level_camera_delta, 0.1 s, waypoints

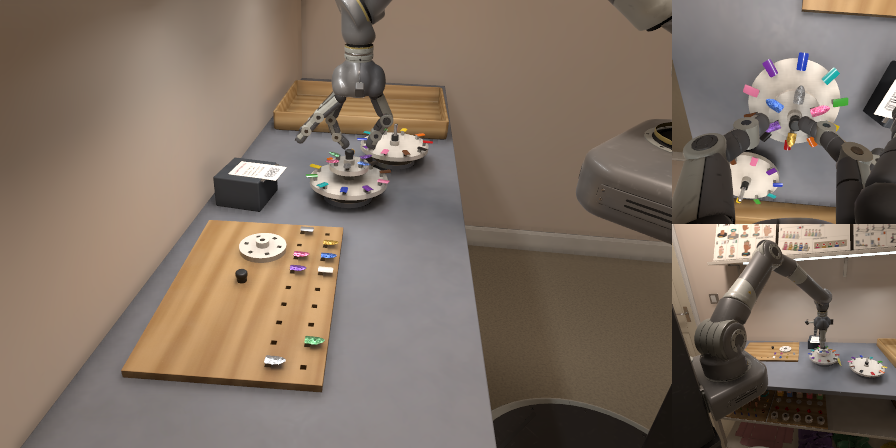R 57 425 1113, 3 100 0, -100 3 7, 36, tips 0 -31 176, 30 124 157, 0 28 178, -30 123 158. Base. Camera 580, 1 50 87, 100 -2 0

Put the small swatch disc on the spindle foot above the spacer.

R443504430499501498500t500501500i500500500m500500500r500502499 B500500500
